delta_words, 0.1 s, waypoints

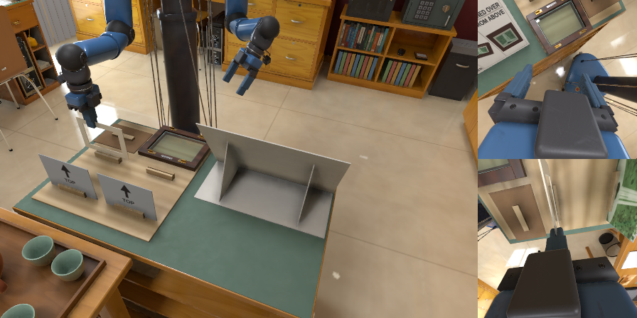R -451 616 848, 0 100 0, -34 0 -94, 1. L 8 550 1022, -49 83 -27, -49 0 87, 94. Base. Camera 772, 3 66 75, 100 -5 0

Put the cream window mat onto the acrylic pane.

R right 23 up 11 away 9 tipaway 0 close 1 L right 0 tipaway 0 B500500500
